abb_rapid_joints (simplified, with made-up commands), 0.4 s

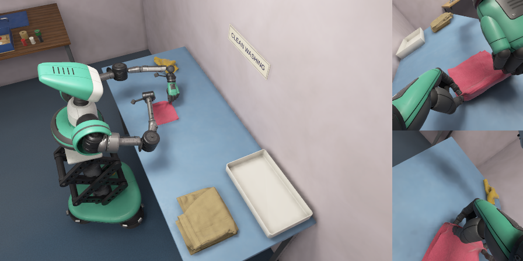R joints 78 13 -79 93 66 -59 -11, 463 158 851, 17 -1 -99, 9 100 0, 0, tips 13 41 123, 17 55 124, 6 46 63, -10 43 56, -22 42 51. L joints 88 24 -79 41 117 -87 -78, 598 145 849, -17 1 -99, 9 100 -1, 0, tips 16 -40 123, 17 -54 124, 7 -45 63, -10 -43 56, -22 -42 51. Torso joints 205. Base. Camera 124 -1248 2320, 28 57 -77, 91 -42 2
T_ROB_R: MoveAbsJ [78.2,12.7,-78.8,92.5,65.8,-58.5,-10.6], v10, fine, tool0;
T_ROB_R: g_MoveTo 0.0;
T_ROB_R: Set_thumb [13.0,40.9,123.1];
T_ROB_R: Set_index [16.9,55.2,124.4];
T_ROB_R: Set_middle [6.4,45.6,62.6];
T_ROB_R: Set_ring [-10.3,43.4,56.1];
T_ROB_R: Set_little [-22.2,41.7,51.0];
T_ROB_L: MoveAbsJ [88.1,23.5,-79.2,40.7,117.0,-87.4,-77.6], v10, fine, tool0;
T_ROB_L: g_MoveTo 0.0;
T_ROB_L: Set_thumb [15.6,-39.5,122.8];
T_ROB_L: Set_index [17.1,-53.6,123.6];
T_ROB_L: Set_middle [6.6,-45.0,62.5];
T_ROB_L: Set_ring [-10.4,-42.7,55.9];
T_ROB_L: Set_little [-21.9,-41.7,51.2];
Set_torso [205.4];
Set_base [0.0,0.0,0.0];

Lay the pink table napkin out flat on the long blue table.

T_ROB_R: MoveAbsJ [77.4,6.2,-79.9,85.4,63.9,-56.8,-10.9], v100, fine, tool0;
T_ROB_R: Set_thumb [17.0,55.9,117.0];
T_ROB_R: Set_index [18.9,41.2,118.4];
T_ROB_R: Set_middle [6.4,45.6,62.8];
T_ROB_R: Set_ring [-10.4,43.4,55.9];
T_ROB_R: Set_little [-21.8,41.7,51.2];
T_ROB_L: MoveAbsJ [87.2,23.2,-78.5,34.2,116.2,-89.8,-83.5], v100, fine, tool0;
T_ROB_L: Set_thumb [19.6,-69.2,107.7];
T_ROB_L: Set_index [22.0,-27.0,108.7];
T_ROB_L: Set_middle [6.6,-45.0,62.9];
T_ROB_L: Set_ring [-10.7,-43.1,55.7];
T_ROB_L: Set_little [-21.4,-41.3,51.3];
Set_base [0.0,0.1,0.0];
